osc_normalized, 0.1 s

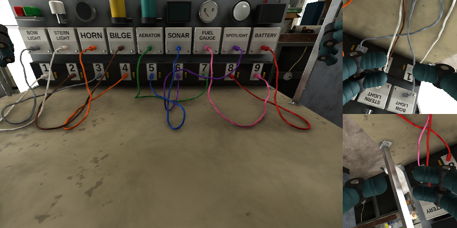R 507 -326 132, 67 1 -74, 27 93 26, 26, tips 0 -22 130, 12 21 130, -12 21 130. L 501 339 131, 67 0 -74, -26 93 -24, 25, tips 0 22 129, 12 -21 131, -12 -21 131. Base. Head 0 29. Camera 191 0 191, 88 0 -48, 0 -100 0

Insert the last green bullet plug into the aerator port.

[-0.008, -0.015, -0.004, -0.012, -0.002, 0.006, 0.59, 0.000, 0.000, 0.000, 0.000, 0.000, 0.000, 0.000, 0.000, 0.000, 0.000, 0.000, 0.000, 0.000, 0.000, 0.000, 0.59, 0.000, 0.000, 0.000, 0.000, 0.000, 0.000, 0.000, 0.000, 0.000, 0.000, 0.000, 0.000, 0.000, 0.000]
